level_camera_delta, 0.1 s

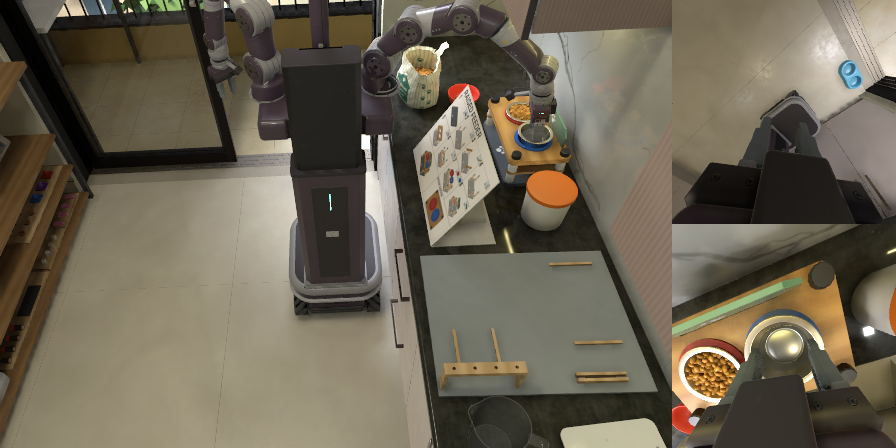R 585 1114 1289, 12 99 -2, -14 0 -99, 64. L -451 1196 1654, 0 100 1, 75 0 66, 36. Base. Camera 1260, -3 77 64, 100 4 0

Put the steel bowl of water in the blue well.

R499511501500500500509 L500500500 B500500500
